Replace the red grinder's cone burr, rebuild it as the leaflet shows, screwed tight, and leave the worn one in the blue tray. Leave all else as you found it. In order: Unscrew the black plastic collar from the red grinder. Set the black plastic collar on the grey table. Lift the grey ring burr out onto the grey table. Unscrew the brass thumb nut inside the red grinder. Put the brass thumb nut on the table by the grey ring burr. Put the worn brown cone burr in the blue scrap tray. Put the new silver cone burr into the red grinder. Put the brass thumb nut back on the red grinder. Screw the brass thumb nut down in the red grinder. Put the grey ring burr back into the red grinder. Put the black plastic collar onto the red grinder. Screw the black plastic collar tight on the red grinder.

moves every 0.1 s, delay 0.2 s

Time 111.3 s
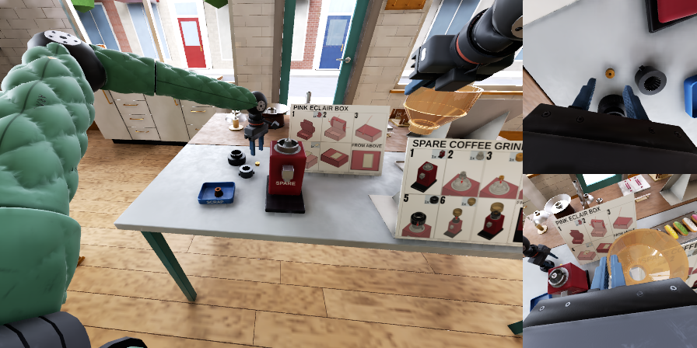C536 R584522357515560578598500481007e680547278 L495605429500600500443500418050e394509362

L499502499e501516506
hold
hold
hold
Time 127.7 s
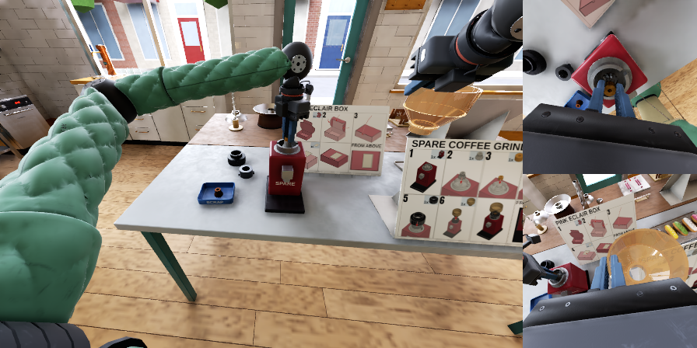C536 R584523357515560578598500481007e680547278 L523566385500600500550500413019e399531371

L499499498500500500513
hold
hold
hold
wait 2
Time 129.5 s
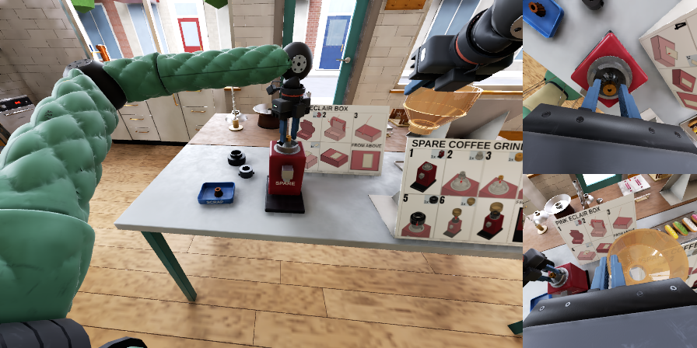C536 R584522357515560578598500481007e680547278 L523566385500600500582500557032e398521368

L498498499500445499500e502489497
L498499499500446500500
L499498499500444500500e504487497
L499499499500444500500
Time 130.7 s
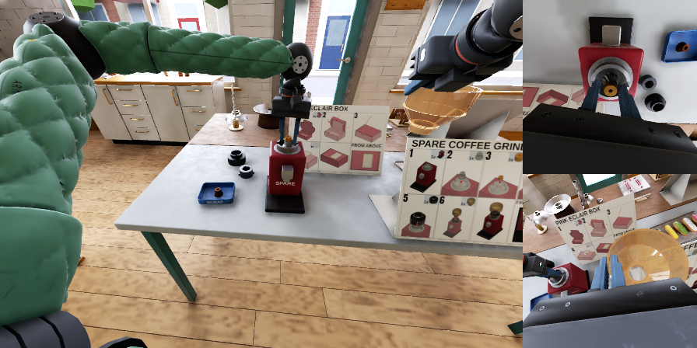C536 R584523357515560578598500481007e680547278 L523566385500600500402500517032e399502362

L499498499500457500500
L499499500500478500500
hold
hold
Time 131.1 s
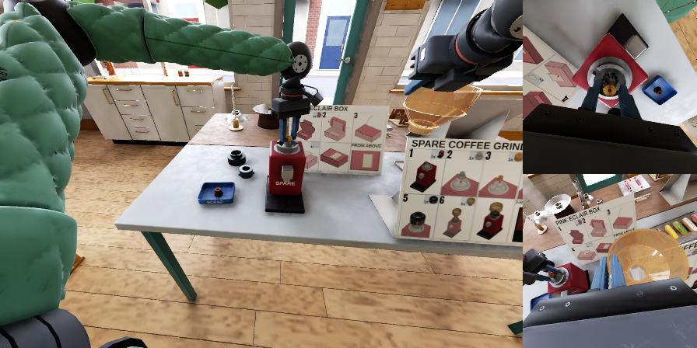C536 R584522357515560578598500481007e680547278 L523566385500600500412500452032e399495359

L499498498500500500500
L499498498
hold
L499499499500500500468
hold
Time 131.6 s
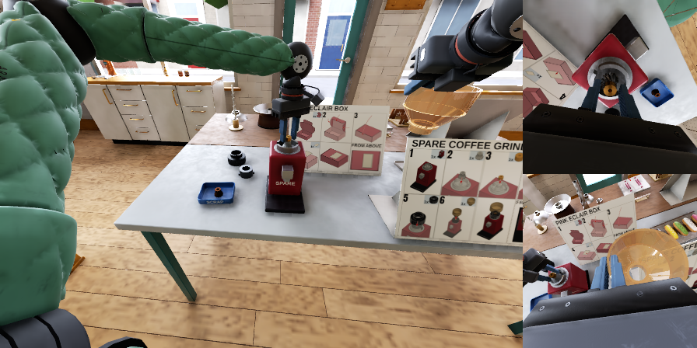C536 R584522357515560578598500481007e680547278 L523566385500600500413500450032e400494358

hold
hold
hold
hold
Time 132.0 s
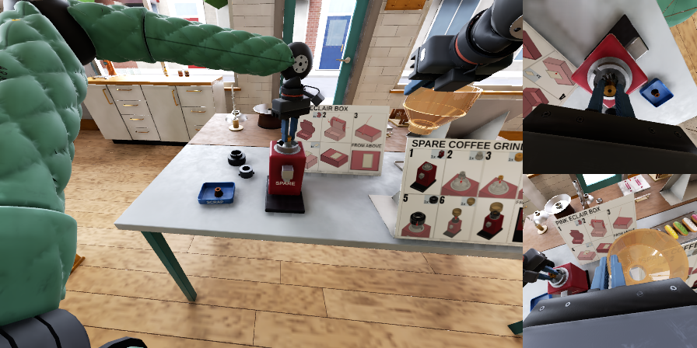C536 R584522357515560578598500481007e680547278 L523566385500600500413500450019e400495358

L499498500500512499500e503505504
L499498500500533499500
L499498500500549499500e500520510
L499498500500554499500
L499499500500556500500e501523511
L500499500500555500500
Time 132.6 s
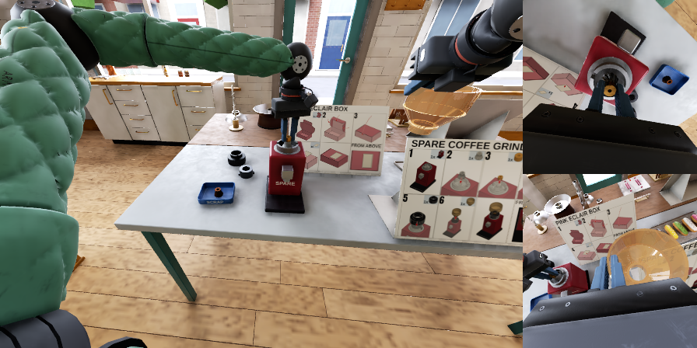C536 R584522357515560578598500481007e680547278 L523566385500600500401500486019e399498360

L500499500500556499500e501521510
L500499500500556499500
L500499500500556500500e502519509
L500499500500557500500
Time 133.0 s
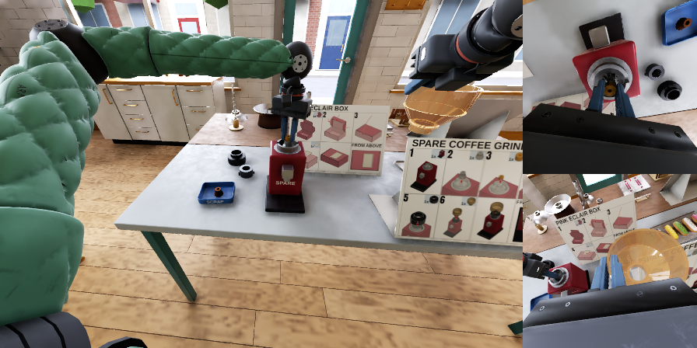C536 R584522357515560578598500481007e680547278 L523565385500600500420500560019e398505363

L500499499500556499500e502520508
L500499499500556499500
L500499499500557500500e503519508
L500499499500556499500
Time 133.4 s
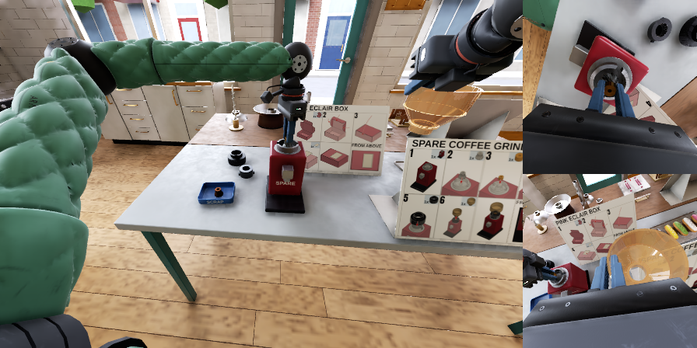C536 R584522357515560578598500481007e680547278 L523566385500600500486500599019e398512366

L500499499500556499500e503517507
L500499499500557500500
L500499499500555500500e503516506
L500499498500555499500
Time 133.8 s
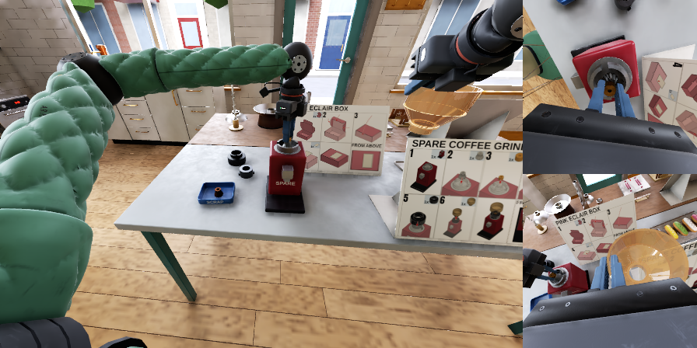C536 R584522357515560578598500481007e680547278 L522566385500600500561500579019e398518368

L500499498500556500500e504517506
L500499498500557500500
L500499498500556500500e503515505
L500499498500555500500
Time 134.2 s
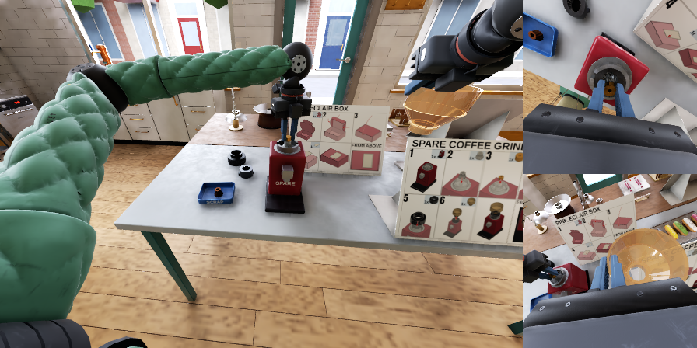C536 R584522357515560578598500481007e680547278 L523566385500600500599500514019e398524369

L499499498500557500500e504516505
L499499498500557500500
L499499498500545500500e504512504
L499499498500524500500
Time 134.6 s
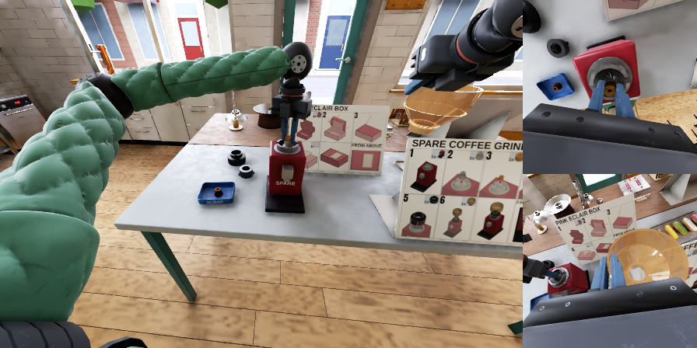C536 R584522357515560578598500481007e680547278 L523566385500600500580500440019e399529371

hold
L499499499500501500500
hold
hold
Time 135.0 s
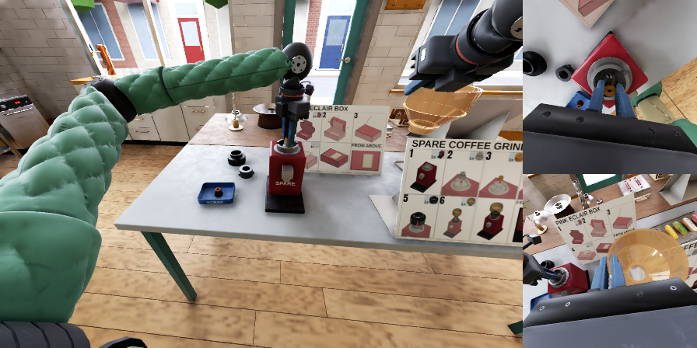C536 R584523357515560578598500481007e680547278 L523566385500600500550500413019e399531371

L499499499500500500513
hold
hold
hold
hold
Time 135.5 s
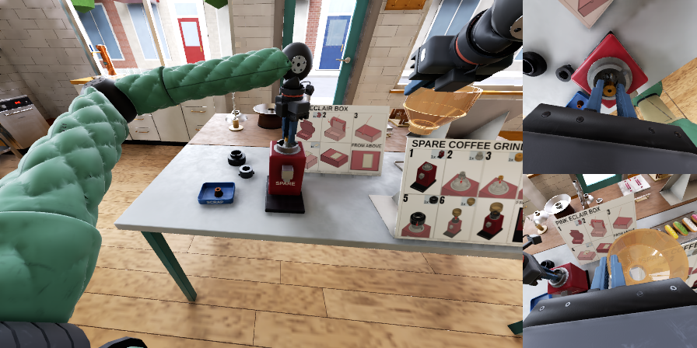C536 R584523357515560578598500481007e680547278 L523566385500600500549500413032e399531371

hold
L498498499500488500500
L499498499500467499500
L499498499500451499500e501494499
L499499499500445500500
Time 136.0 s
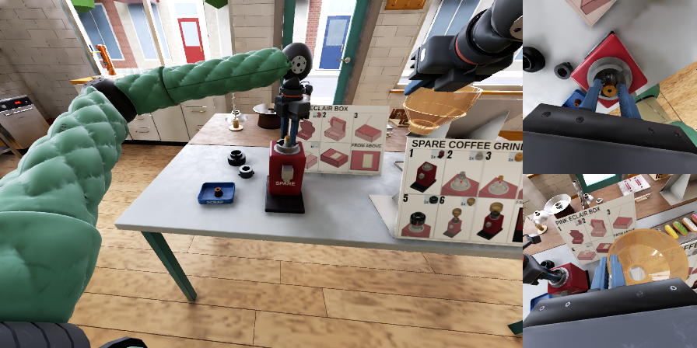C536 R584523357515560578598500481007e680547278 L523566385500600500559500419032e399531371

L498499499500446500500e502489498
L499499499500444500500
L498498499500445500500e502489498
L499498499500444500500
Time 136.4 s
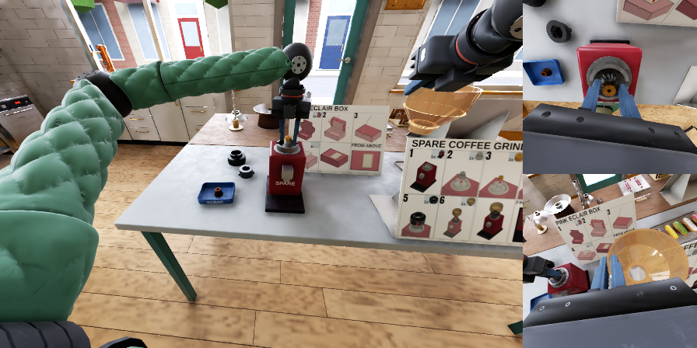C536 R584522357515560578598500481007e680547278 L523566385500600500598500482032e398527370

L499498499500444499500e503490498
L499499499500445499500
L498498499500445500500e502488497
L499498499499445500500
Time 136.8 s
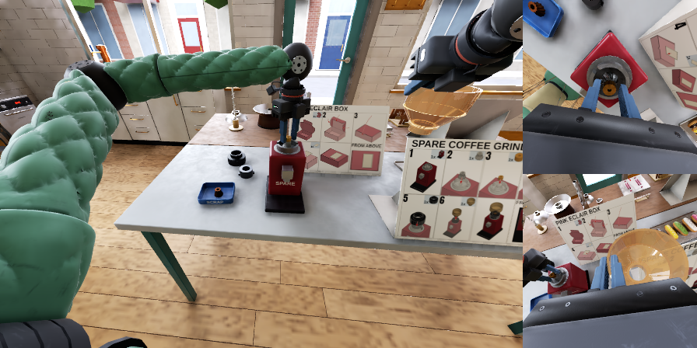C536 R584523357515560578598500481007e680547278 L523566385500600500582499558032e398521369

L499498499500445500500e503488497
L499499499500445500500
L498499499500446500500e503487497
L499499499500445499500
